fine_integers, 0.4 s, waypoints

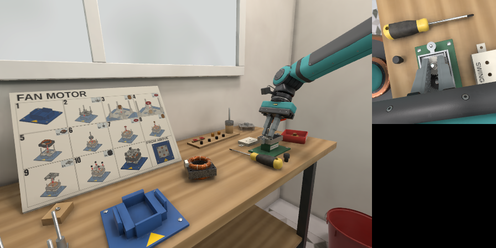R 506 69 73, -9 52 -85, 98 18 0, 13. Camera 72 581 262, 90 -38 -22, -40 -91 -5
50553,6901,7329,-17121,-20590,-4879,1273

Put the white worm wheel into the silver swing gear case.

50557,6945,8032,-17124,-20586,-4861,2373
